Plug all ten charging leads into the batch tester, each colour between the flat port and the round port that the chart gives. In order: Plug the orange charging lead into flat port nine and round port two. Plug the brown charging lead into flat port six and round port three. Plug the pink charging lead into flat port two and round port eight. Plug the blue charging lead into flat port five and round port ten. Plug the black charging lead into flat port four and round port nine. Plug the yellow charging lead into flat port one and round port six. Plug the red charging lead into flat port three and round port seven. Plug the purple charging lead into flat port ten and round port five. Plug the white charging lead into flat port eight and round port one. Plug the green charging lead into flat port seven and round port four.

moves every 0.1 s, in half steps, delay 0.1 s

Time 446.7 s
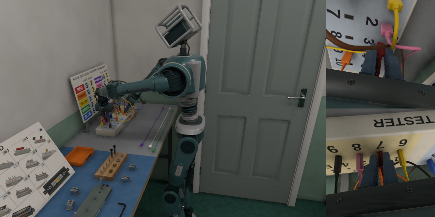C520 R425659666445583500501500400010e500578717 L399658622503598517402500522015e432583549

R502502501501500498510 L500500500500500500510
R502502501501500498509 L500500500500500500508
hold
hold
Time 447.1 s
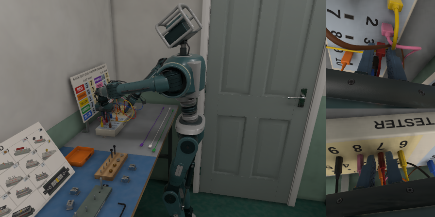C520 R425659666446584500501501400019e500578717 L399658622503598517402500522023e432583549

R498494499 L500498500
R498480499 L502486501
R498460499 L502468501
R500432500 L502442501
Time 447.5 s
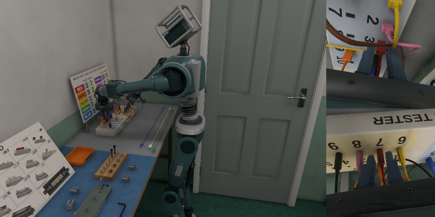C520 R425656666446584500501500400019e500577717 L400656622503598517402500522023e432582549

R504414501503498499500 L503420497496500500500
R512406507513494494500e512448509 L511408489489500500500
R522410515524488488500 L520410476481500504500
R534428524537480482500e504470500 L537424459472500506500e497430490
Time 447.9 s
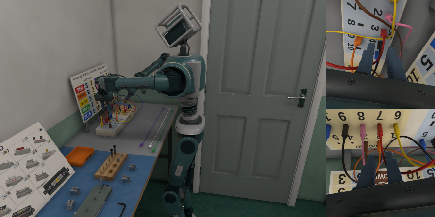C520 R427637667448585504504507400019e503569719 L401638620503599512402500521023e431573547

R549452534546474475500e503458499 L555446442462500509500
R568476546553470469500e500454496 L569470426453500510500
R580490554557468464500 L581490413451498509500
R590504562555466457500 L584504410453498510500
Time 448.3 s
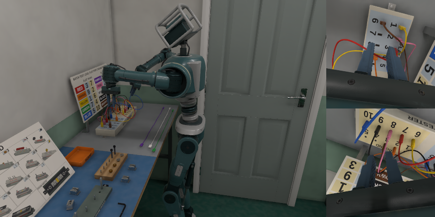C520 R441628678463588530533542416019e505558720 L417627604495597478402500521023e431558544

R598512568551468451525 L587516409456500509523
R606520569547468450500e521496506 L588522412458500508500e503492508
R608528570544470446523 L587530414458498508500e503500520
R608534570542472441500e521522508 L586536417458498508500e501514530
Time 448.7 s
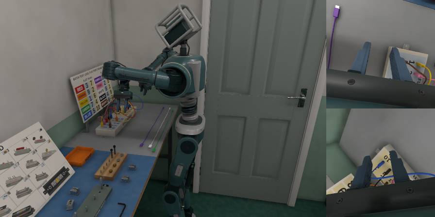C520 R460631691482583553564551442037e509558721 L433631587489587452402499521040e431556544

R606542569539474438500e518538509 L582544420461500506500
R601550565533476436500e516546508 L579552423461500506500
R593558559531478437500 L575560428463498507500
R581568551523482445500 L564570439467498507500
